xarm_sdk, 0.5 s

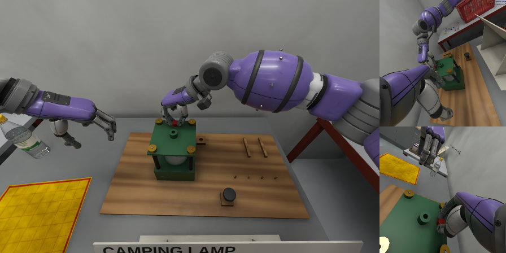R 521 49 937, 2 4 -100, 34 94 4, 11, tips 15 33 124, 24 59 125, 6 59 125, -10 43 55. L 404 241 993, 0 0 -100, -42 91 0, 61, tips 15 -9 124, 24 -84 125, 7 -85 125, -10 -40 66. Base. Head 0 47. Camera 173 0 1287, 68 0 -73, 0 -100 0
right.set_servo_cartesian([521.3, 49.1, 936.9, 177.6, 0.3, 159.9])
right.set_gripper_position(98)
right.move_thumb(14.5, 33.0, 124.1)
right.move_index(23.5, 58.7, 125.2)
right.move_middle(6.3, 59.3, 125.1)
right.move_ring(-9.9, 43.5, 55.4)
left.set_servo_cartesian([403.6, 241.1, 993.2, 179.9, 0.2, -155.1])
left.set_gripper_position(537)
left.move_thumb(14.7, -8.9, 124.1)
left.move_index(23.6, -84.5, 125.2)
left.move_middle(6.5, -84.6, 125.4)
left.move_ring(-10.4, -39.9, 66.2)
base.move(0.0, 0.0, 0.0)
head.move(0.1, 47.0)

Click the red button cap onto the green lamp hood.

right.set_servo_cartesian([522.2, 49.0, 941.3, 178.0, 0.1, 159.9])
right.set_gripper_position(5)
right.move_thumb(15.7, 48.7, 119.4)
right.move_index(22.6, 50.7, 122.3)
right.move_middle(5.5, 52.2, 122.5)
right.move_ring(-9.9, 43.0, 55.8)
left.set_servo_cartesian([404.6, 241.3, 993.0, 179.9, 0.1, -155.1])
left.set_gripper_position(536)
left.move_thumb(15.1, -9.6, 124.2)
left.move_middle(6.4, -85.4, 124.6)
left.move_ring(-10.4, -39.8, 66.2)
